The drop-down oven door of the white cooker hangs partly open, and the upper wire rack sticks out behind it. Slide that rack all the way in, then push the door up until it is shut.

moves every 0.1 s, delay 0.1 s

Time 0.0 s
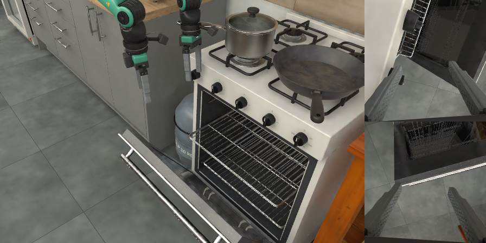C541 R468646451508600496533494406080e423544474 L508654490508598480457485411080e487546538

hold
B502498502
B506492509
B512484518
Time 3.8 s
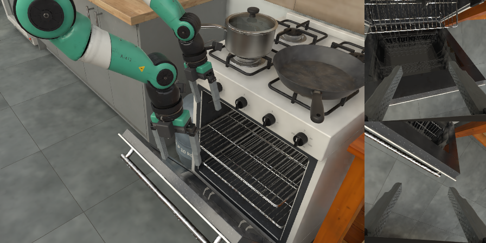C541 R496648383519598496590481460080e443546371 L518652446527596491564475427080e464547464

R486500506499491495460 L501496521496475498460
R486499506499491495460 L501495521496475497460
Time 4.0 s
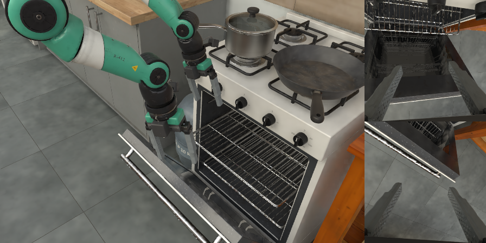C541 R494648384521598496591479465080e440546370 L518651449529595493573473437080e462547464

R486499506499491495460 L501495521496475497460
R487498506499491495460 L500494521496475497460
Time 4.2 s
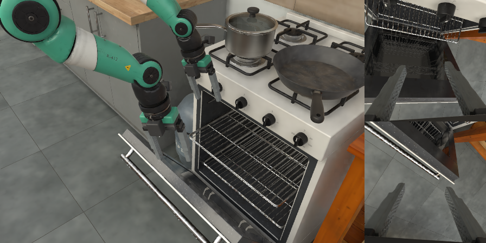C541 R492648385524597496592476469062e437547369 L519651452531595495580471448059e460547465

R487498505499491495460 L499494521495475497460
R487497505499491495460 L499494521495475497463
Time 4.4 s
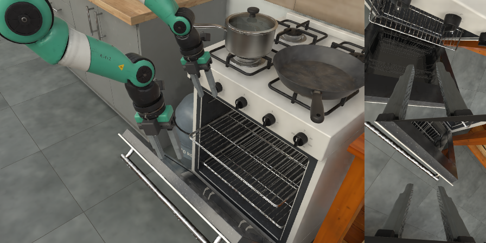C541 R490648386527596497593473474033e435547367 L519650456533594497586468460030e458546465

R487497504499490495500 L498494520495475497500
R487497505500490495500 L497494520495475497500
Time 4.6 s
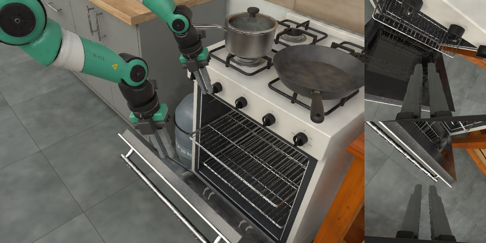C541 R488647387530595498593471478004e432546366 L518649459535594498590466472002e456546465

R487496504500490495500 L497493520495475496500
R488496504500491495500 L496493520495475496500
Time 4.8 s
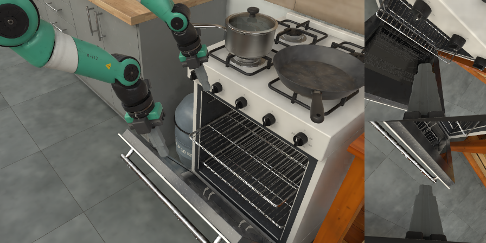C541 R486647388532595499593468484000e430546364 L518648462537593501592464486000e454546465

R488495503500491495500 L497493519496477496500
L497495514497483497500
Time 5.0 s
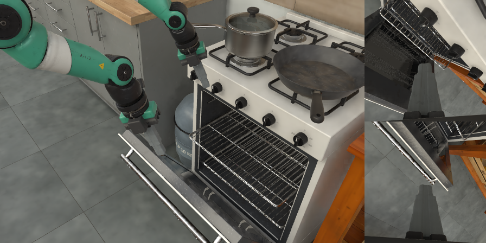C541 R484646388535594500593466488000e428546362 L517647465538592503592462499000e452546465

R495498501
hold
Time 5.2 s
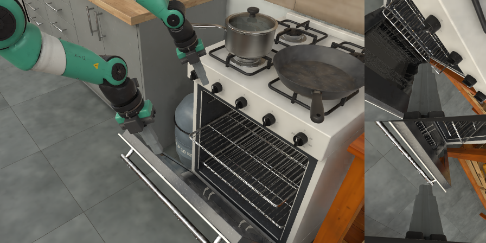C541 R482645388536593502593464491000e426545360 L517646467539592505592461507000e450546464

hold
hold
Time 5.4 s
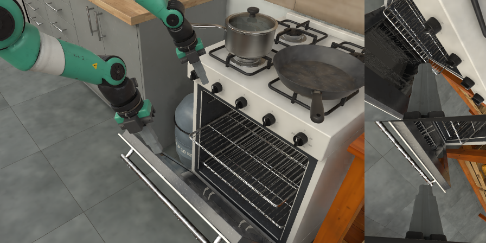C541 R482645389537593502593463492000e426545359 L517646468540592505591460510000e449546464

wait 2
R500501500 L500501500
R500503500e500503500 L500503500e500503500
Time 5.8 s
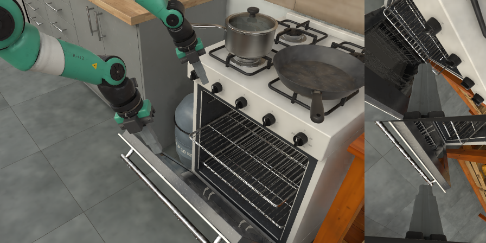C541 R482645389537593502593463492000e426545359 L517646468540592506591460510000e449546464

R500507500e500507500 L501507500e500507500
R500511500e499512499 L501511500e500512500
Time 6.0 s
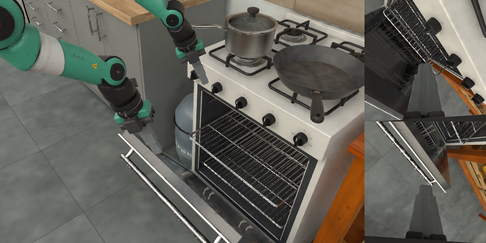C541 R482646389537593502593463492000e426545359 L517646468540592506591460510000e449546464

R500516500e499516499 L500516500e500517500
R500521500e499521499 L500520500e499521500
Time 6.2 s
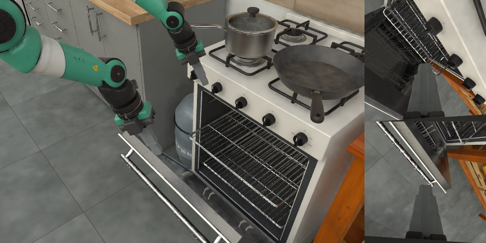C541 R482647389537593502593463492000e426547359 L517647468540592506591460510000e450547464

R500525500e500525500 L500525500e499525500
R500529501e501528501 L500529500e501528500
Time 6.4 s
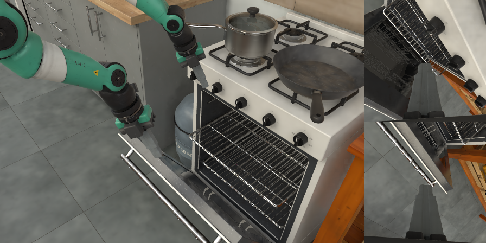C541 R482650389537593502593463492000e426550359 L517650468540592506591460510000e450550464

R500533501e503529502 L500534500e504530500
R500535500e503530503 L500535500e505530500
